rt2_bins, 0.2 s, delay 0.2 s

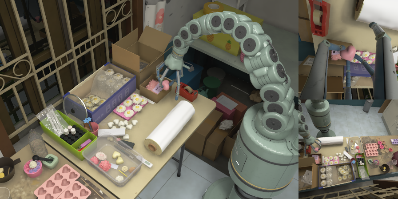R 403 -427 884, 22 -7 -97, 97 9 21, 40, tips 0 -26 191, 102 -33 189, 15 21 191, -16 22 191, -107 -35 188. Camera 659 782 1977, -10 -71 -70, -99 12 2

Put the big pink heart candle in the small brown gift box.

0 123 122 126 127 128 130 220 128 128 128 128 128 128 127 128 128 128 128 128 131 129 129
